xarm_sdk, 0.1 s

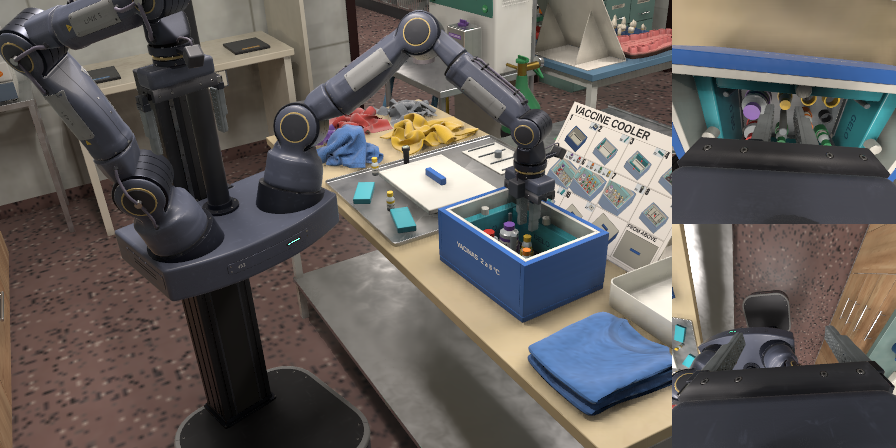R 331 -200 504, 0 0 -100, 0 -100 0, 110. L 500 478 115, 0 0 -100, 98 -22 0, 26. Base. Camera 1310 -645 883, -71 52 -48, 63 77 -10
right.set_servo_cartesian([331.4, -200.5, 504.0, 179.9, 0.1, 0.0])
right.set_gripper_position(850)
left.set_servo_cartesian([499.7, 477.8, 115.1, -179.8, -0.2, 77.4])
left.set_gripper_position(204)
base.move(0.0, 0.0, 0.0)

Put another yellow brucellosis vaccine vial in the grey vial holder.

right.set_servo_cartesian([331.2, -200.4, 504.0, 179.9, 0.0, 0.0])
left.set_servo_cartesian([478.4, 480.7, 159.1, -179.7, -0.2, 77.4])
